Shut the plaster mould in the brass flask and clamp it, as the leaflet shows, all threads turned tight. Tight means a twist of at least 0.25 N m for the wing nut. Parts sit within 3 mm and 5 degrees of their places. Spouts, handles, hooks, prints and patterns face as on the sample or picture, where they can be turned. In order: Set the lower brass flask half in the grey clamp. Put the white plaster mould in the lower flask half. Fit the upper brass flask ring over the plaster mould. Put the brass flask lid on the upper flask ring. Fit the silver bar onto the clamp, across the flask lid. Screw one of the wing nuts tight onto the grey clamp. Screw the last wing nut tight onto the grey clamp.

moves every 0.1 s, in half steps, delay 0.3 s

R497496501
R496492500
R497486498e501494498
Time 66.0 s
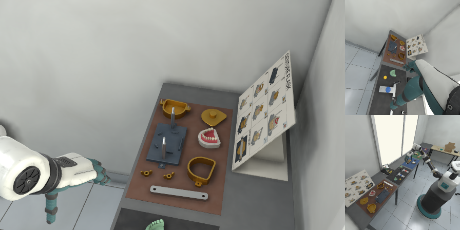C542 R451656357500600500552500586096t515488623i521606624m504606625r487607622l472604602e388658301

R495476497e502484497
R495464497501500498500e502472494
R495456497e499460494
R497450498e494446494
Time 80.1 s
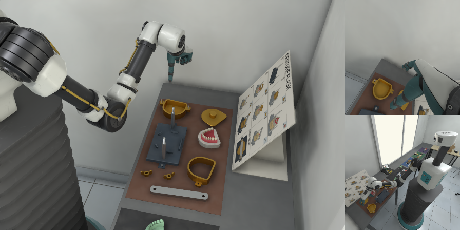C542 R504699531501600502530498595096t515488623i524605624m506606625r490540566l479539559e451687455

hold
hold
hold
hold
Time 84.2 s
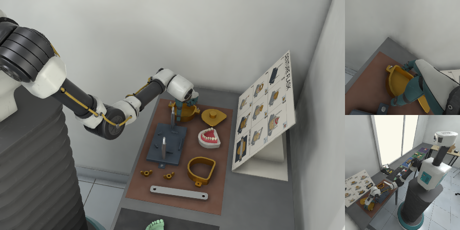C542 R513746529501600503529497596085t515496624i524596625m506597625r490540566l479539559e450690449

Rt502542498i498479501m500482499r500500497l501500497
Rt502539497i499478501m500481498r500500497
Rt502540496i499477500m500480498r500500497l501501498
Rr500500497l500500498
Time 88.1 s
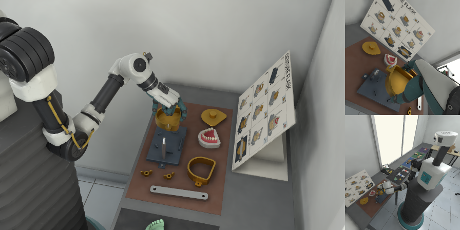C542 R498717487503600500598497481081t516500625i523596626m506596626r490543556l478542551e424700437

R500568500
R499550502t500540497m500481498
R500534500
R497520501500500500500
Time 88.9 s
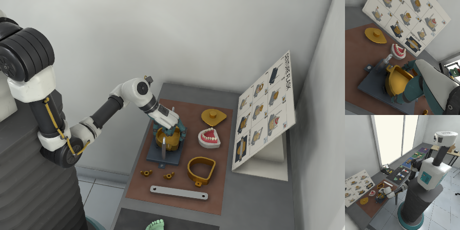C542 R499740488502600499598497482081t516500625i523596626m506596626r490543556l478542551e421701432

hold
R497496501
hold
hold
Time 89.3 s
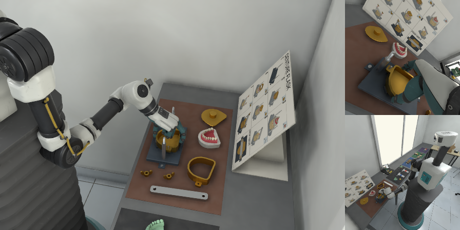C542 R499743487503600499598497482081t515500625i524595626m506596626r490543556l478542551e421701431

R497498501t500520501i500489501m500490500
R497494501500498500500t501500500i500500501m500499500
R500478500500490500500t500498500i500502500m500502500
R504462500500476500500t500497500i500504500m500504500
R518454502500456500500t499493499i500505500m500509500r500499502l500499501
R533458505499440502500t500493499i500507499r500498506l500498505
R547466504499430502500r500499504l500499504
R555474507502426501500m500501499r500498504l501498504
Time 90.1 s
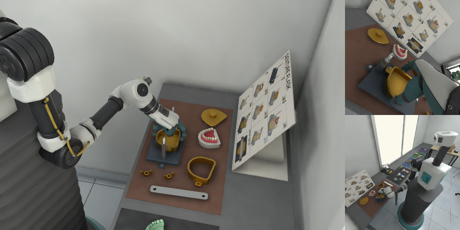C542 R500739488503600499599497489087t515496625i524598626m506598626r490543556l478542551e421701430

R559484508502426501500t500499500r500499505l501499504
R558488509502426501500l501500504
R560492510499426502500
R561492509500426500500r500500502
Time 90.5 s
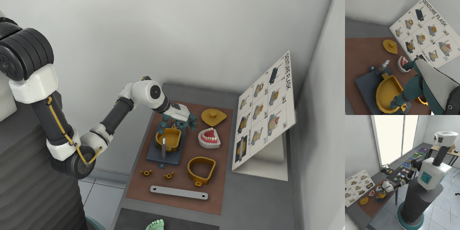C542 R508733489502600500594498534096t515489623i524605625m506605626r490541561l478540555e435699418

R562494507500426500500l500500501
R562496507502426501500
R561498509501428503500
R557500508499428502500
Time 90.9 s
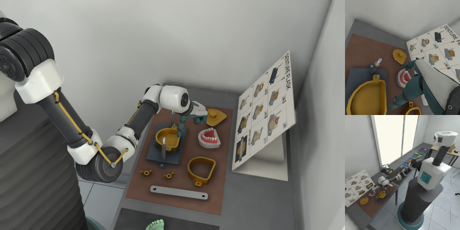C542 R520731490501600500565499576096t515489623i524605625m506605625r490540565l479539559e455690409

R548504507500432500500
R539510506500436500500
R521512504500452500500
R505512503501466498500
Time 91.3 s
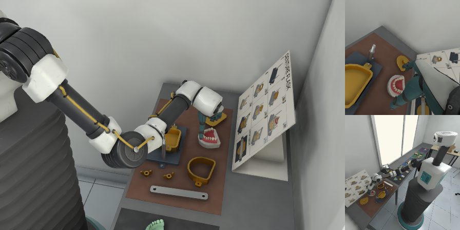C542 R533732492500600500519500598096t515489623i524605625m506605625r490540566l479539560e470681415

R498510499501482498500
R497500498
R497496498
hold
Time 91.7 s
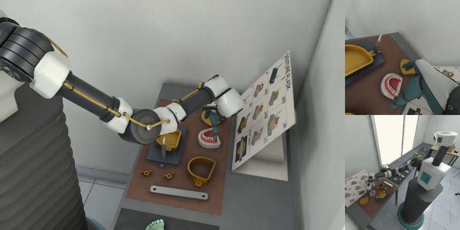C542 R539735493500600500484500599096t515489623i524605625m506605625r490540566l479539560e477674430

hold
hold
hold
hold
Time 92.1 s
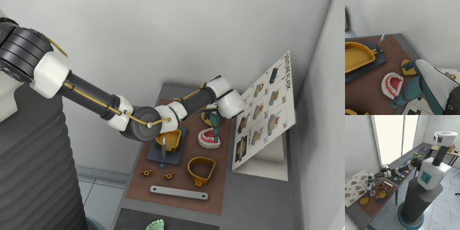C542 R539735493500600501481499598096t515489623i524605625m506605625r490540566l479539560e477674431

R496506500t500511501i500493501m500488500
R496518500497500501500
R497528501t500506500i500494500m500495500
R497530501t500503500i500496500m500498500
R496526500i500496500
R497516498t500506501i500499501m500496500r500500499
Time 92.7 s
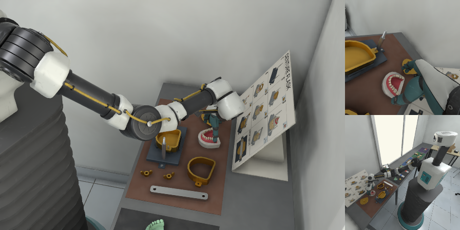C542 R539737493500600500481500598085t515497625i524599626m506596625r490540566l479539560e477674432

Rt500501500i500501500m500499500r500501500
R496498500t500504500i500498500m500498500r500500499l500500499
Rt500508500i500495500m500497500r500500497l500500497
R496496500t500498500i500499500m500501500r500500501l501500500
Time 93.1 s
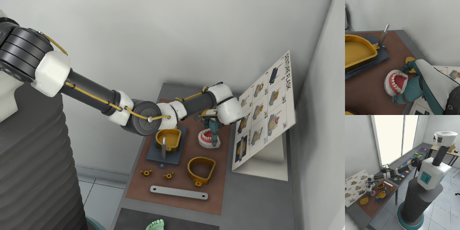C542 R539743493500600499481500598078t515501625i524595626m506594625r490540566l479539560e477673436

Rr500500501
Rt500509499i500491499m500488500l500500502
Rt500509499m500488500
Rt500510500i500490500m500488500
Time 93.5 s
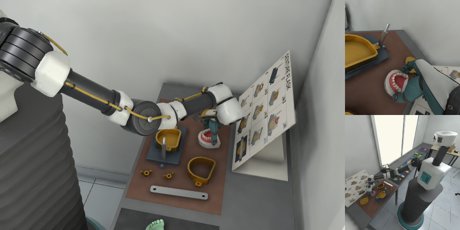C542 R539744493500600499481500598070t515506625i524592626m506591625r490540564l479539558e477673437

Rt500498500i500488500m500501500
Rt500506500i500497500m500497499
Rt501523497i499493499m500490498r500500498l501500498
Rt502538492i499487498m500483496r500500497
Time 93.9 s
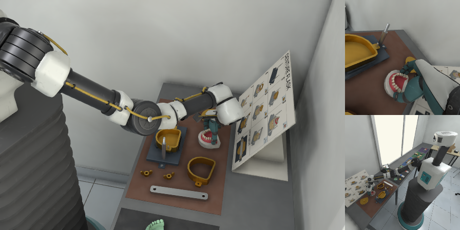C542 R539744493500600500481500598059t515509624i524582625m506584626r490540566l478539560e477673437

Rt503541489i498483497m500480495r500500497l501500497
Rt503541488i498480496m500477494r500500497
Ri498479496r500500497l501500498
R497496501r500500497l500500498
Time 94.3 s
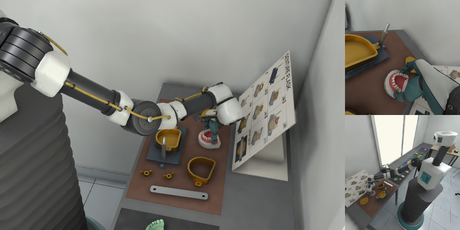C542 R539744493500600499481500598055t516512624i524580625m506584625r490540564l479539558e477673437

R497494501r500500497l500500498
R496484500500502500500
R492468497r500501497l500501498
R482452495501506498500
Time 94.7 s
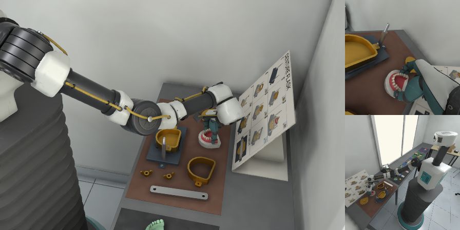C542 R539743493500600499481501598054t516513624i524579625m507584625r490540560l479539555e477673437

R462448492501510498500
R450448489500512500500m499477494r499501499l500501498
R438450489500516500500
R427448488500520500500
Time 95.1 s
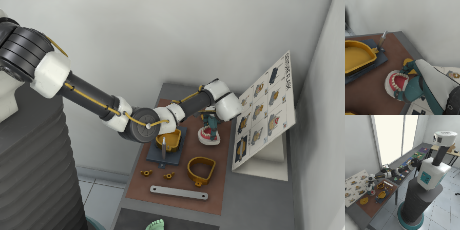C542 R537738492500600500484501599053t516513624i524579625m507584625r490541557l479540553e476675431

R412450486502524501500r500502499
R404448486502526501500
R402450486502526501500
R414454490502522501500
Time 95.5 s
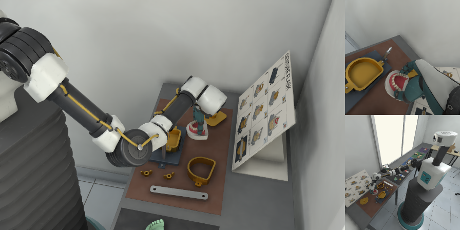C542 R526730490501600499495501600053t516513624i524579625m506583625r490541557l478541551e472679412

R429462492501518503500
R451474495499512502500
R468482498499508502500
hold
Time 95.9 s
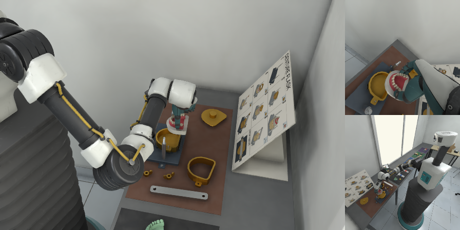C542 R506720487501600500513500599053t516514624i524579625m506583625r490543556l478541551e467676393

R493494503
hold
hold
hold
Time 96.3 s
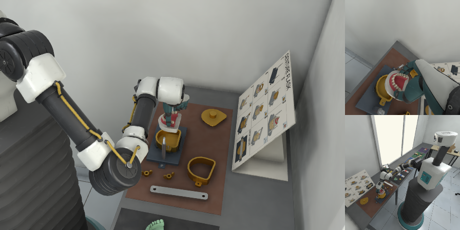C542 R501717486500600500518500598053t516514624i524579625m506583625r490543556l478541551e466674389

hold
hold
R501498503
hold
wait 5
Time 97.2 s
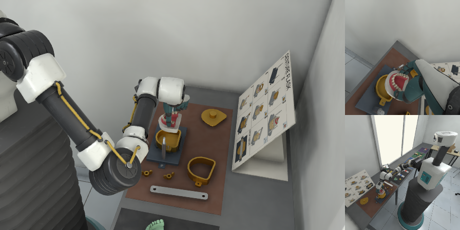C542 R501717486499600500518500598053t516514624i524579625m506583625r490543556l478541551e466674389

R498516503
R498536503502500501500
R495556504502498504500
R496564502502496504500t501540488l500501500
R496558502
R496544502502498501500
R498530503
